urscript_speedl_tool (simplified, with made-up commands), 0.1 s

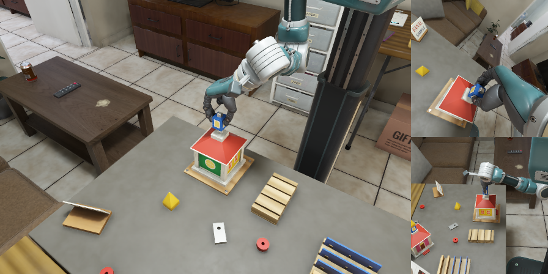R 32 489 603, 0 100 -1, -82 0 57, 24, tips 15 27 124, 23 65 126, 6 66 125, -10 43 56, -22 42 51. Base. Camera 1425, -1 68 74, 100 1 0

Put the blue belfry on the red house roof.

speedl(in_tool([0.000, 0.005, 0.013, 0.00, 0.00, 0.00]), a=5)
rq_move(231)
set_thumb([0.000, 0.000, 0.000])
set_index([0.000, 0.000, 0.000])
set_middle([0.000, 0.000, 0.000])
set_ring([0.000, 0.000, 0.000])
set_little([0.000, 0.000, 0.000])
set_base([0.000, 0.000, 0.00])
